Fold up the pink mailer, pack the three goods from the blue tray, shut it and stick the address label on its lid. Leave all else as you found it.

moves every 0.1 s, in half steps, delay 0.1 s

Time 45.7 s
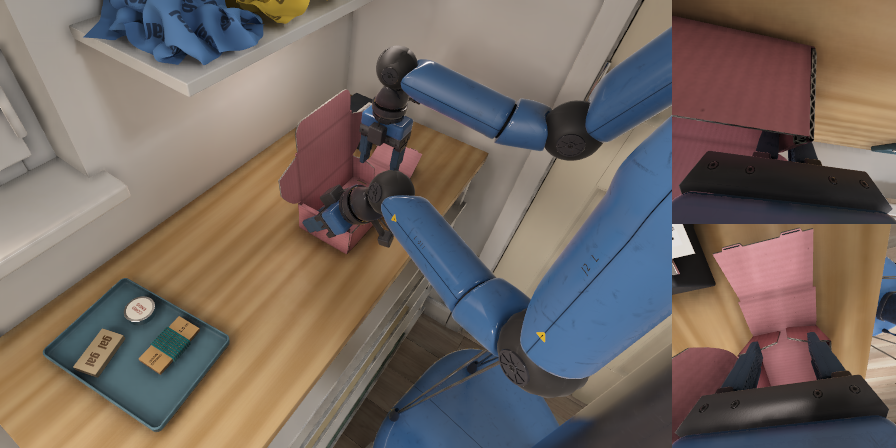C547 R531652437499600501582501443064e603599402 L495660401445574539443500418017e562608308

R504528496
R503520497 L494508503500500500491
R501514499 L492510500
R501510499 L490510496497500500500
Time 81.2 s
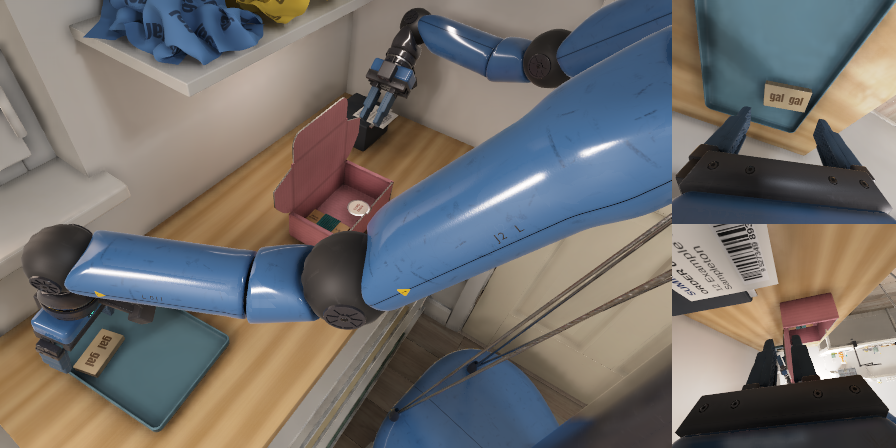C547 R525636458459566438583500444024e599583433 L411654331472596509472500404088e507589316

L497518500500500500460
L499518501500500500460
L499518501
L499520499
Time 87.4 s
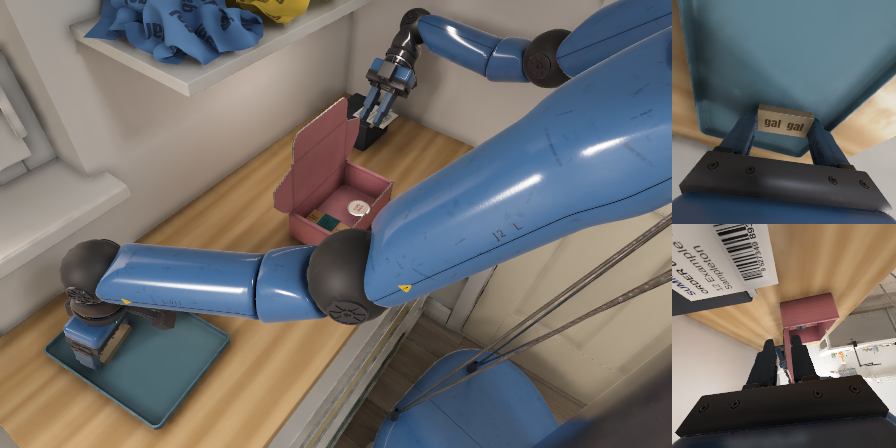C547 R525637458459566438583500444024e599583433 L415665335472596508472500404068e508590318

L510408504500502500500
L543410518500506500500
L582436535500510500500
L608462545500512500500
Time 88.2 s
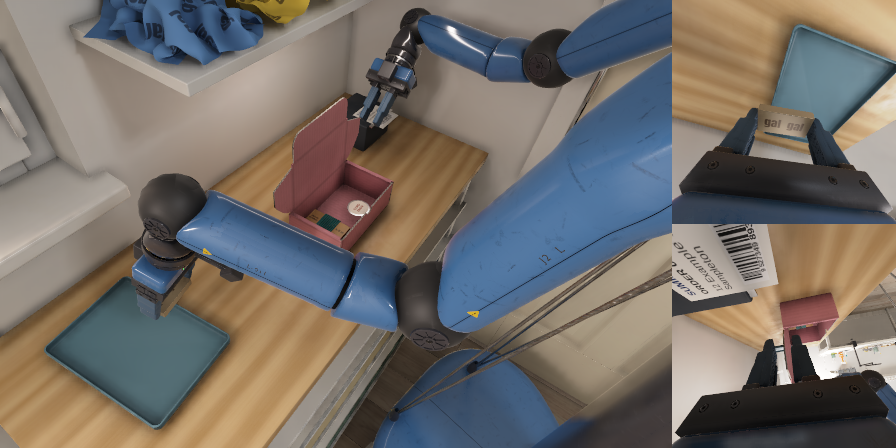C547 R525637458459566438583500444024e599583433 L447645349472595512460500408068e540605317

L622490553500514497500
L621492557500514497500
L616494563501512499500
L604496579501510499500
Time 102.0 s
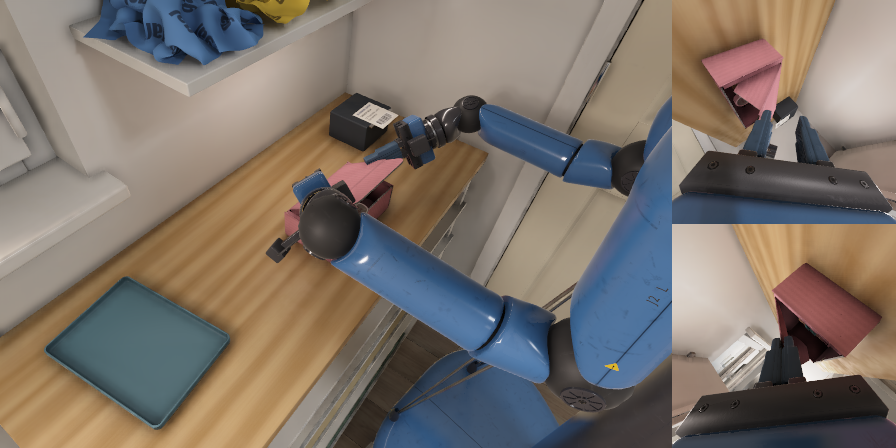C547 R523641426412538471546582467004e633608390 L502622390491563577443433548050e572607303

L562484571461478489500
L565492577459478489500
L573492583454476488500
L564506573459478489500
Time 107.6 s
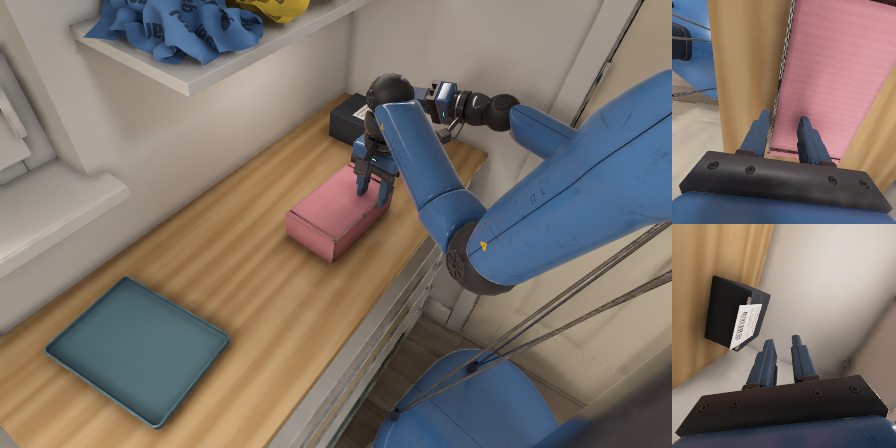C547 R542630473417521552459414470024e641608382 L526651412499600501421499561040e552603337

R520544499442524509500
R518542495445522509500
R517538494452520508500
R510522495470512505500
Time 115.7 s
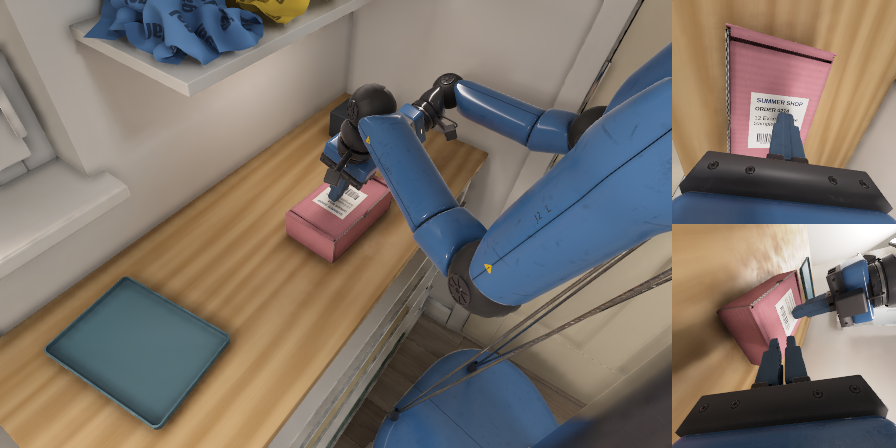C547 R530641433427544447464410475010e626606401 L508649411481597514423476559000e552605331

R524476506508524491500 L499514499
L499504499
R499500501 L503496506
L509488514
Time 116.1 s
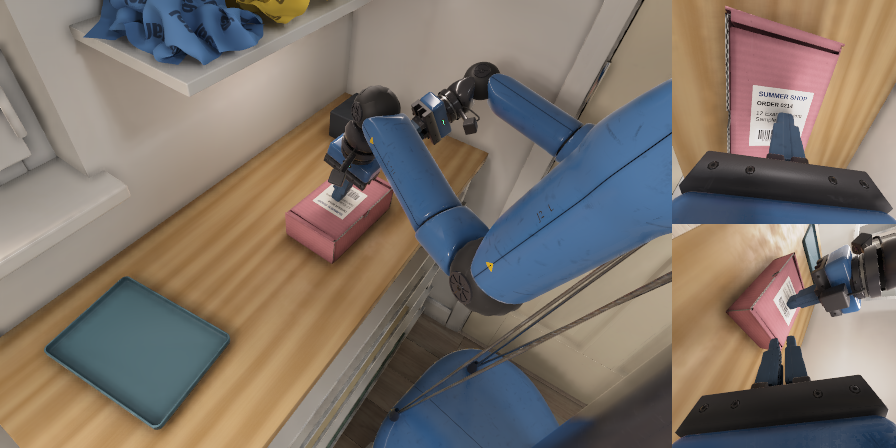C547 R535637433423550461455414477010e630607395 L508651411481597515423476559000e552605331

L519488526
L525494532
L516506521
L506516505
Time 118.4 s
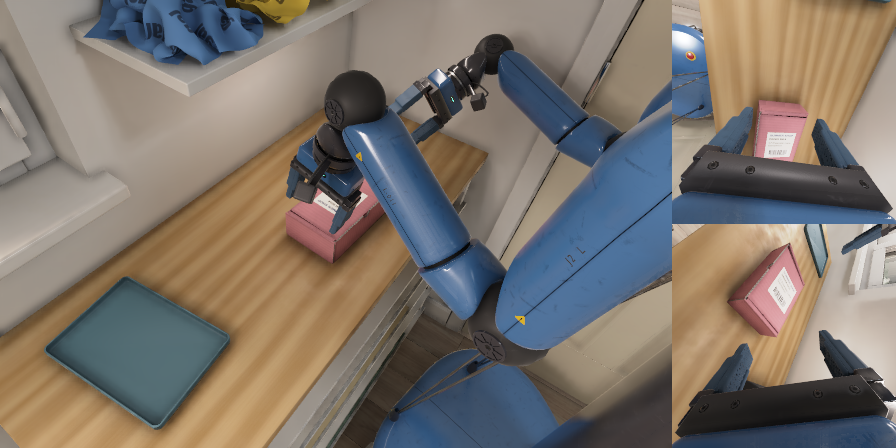C547 R538627439425558468446419477094e630607395 L496626374481597515422476558094e556608315

hold
R500500503
hold
hold
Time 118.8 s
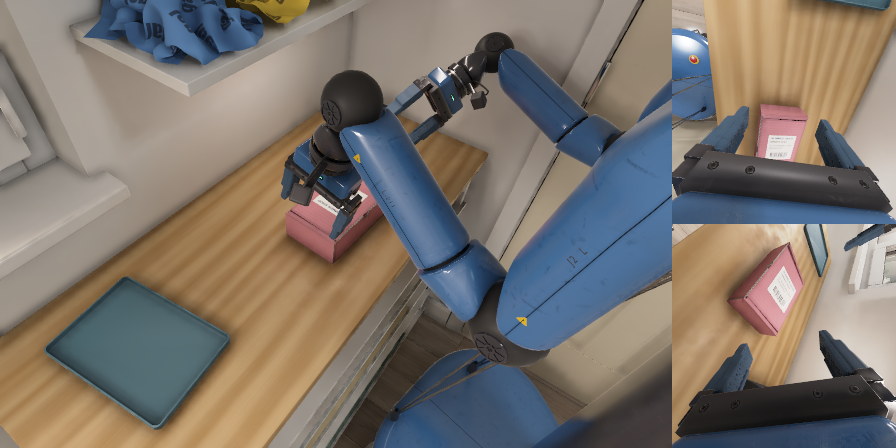C547 R538627439425558468446419477094e630607396 L496625374481597515423476558094e556607315

hold
hold
hold
hold
hold
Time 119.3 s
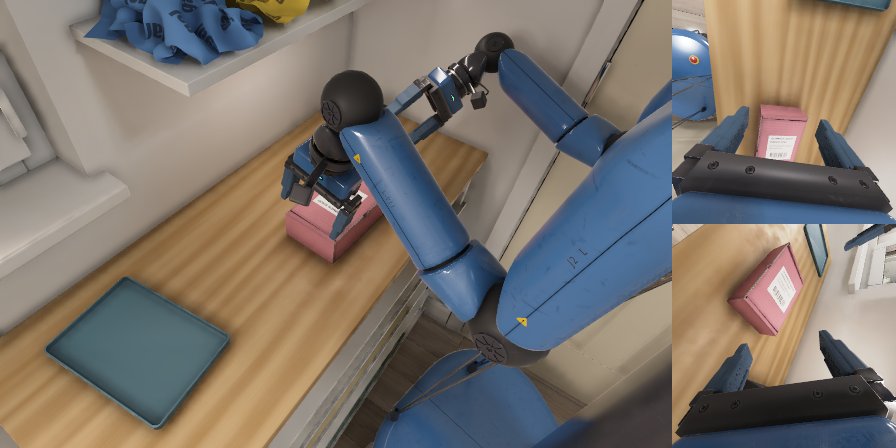C547 R538627439425558468446419477094e630607396 L496625374481597515422476558094e556607315

hold
hold
hold
hold
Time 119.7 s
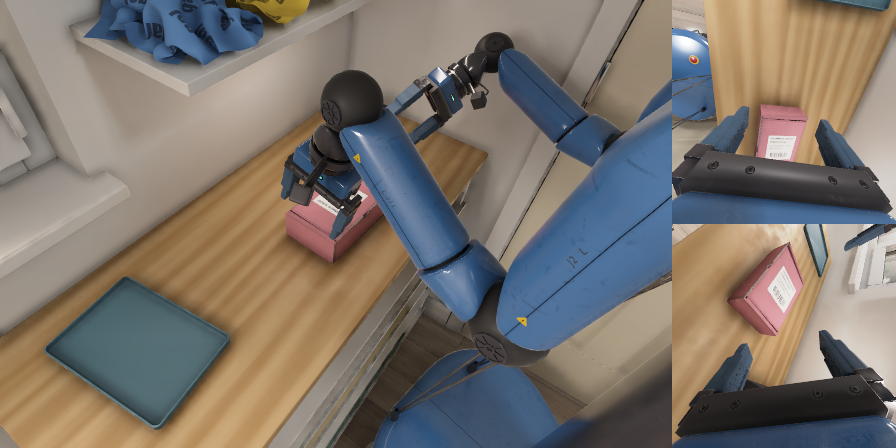C547 R538627439425558468446419477094e630607396 L496625374481597515422476558094e556607315

done
